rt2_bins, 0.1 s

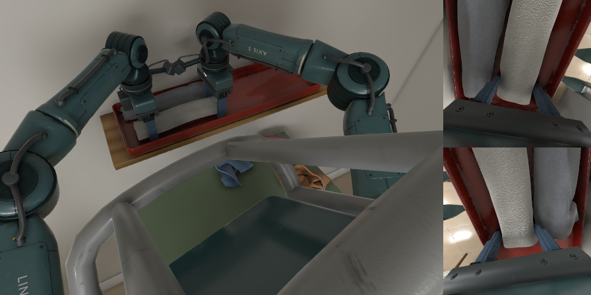R 569 -181 383, 7 0 -100, 100 2 7, 68. L 570 3 384, 7 0 -100, -100 -1 -7, 71. Base. Camera 53 44 836, 60 -29 -75, -44 -90 -1

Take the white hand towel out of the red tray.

0 128 128 127 128 128 128 120 128 128 128 128 128 128 115 128 128 128
